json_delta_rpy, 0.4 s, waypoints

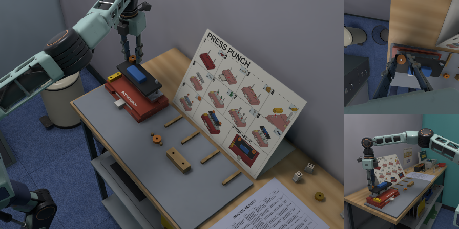R 625 207 138, 0 -1 -100, 54 -84 0, 35. Base. Camera 210 -821 1117, 31 56 -76, 87 -49 0

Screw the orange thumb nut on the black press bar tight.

{"arm": {"position": {"x": 0.5, "y": 0.3, "z": 0.0}, "rotation": {"roll": 0.0, "pitch": -0.1, "yaw": 53.7}}, "base": {"forward": 0.1, "left": -0.2, "turn_left": 0.0}}
